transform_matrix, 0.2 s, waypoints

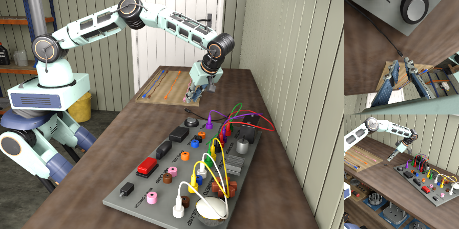R 589 -11 78, -30 51 -81, -86 -51 0, 19. Base. Camera 600 -1015 446, -8 91 -40, 100 9 0
matrix: 0.413 -0.859 -0.301 0.589 -0.693 -0.511 0.509 -0.011 -0.591 -0.001 -0.806 0.078; gripper: 0.019
base: 0.000 0.000 0.000

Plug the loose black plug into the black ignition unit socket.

matrix: 0.451 -0.821 -0.349 0.586 -0.647 -0.570 0.506 -0.004 -0.615 -0.002 -0.789 0.065
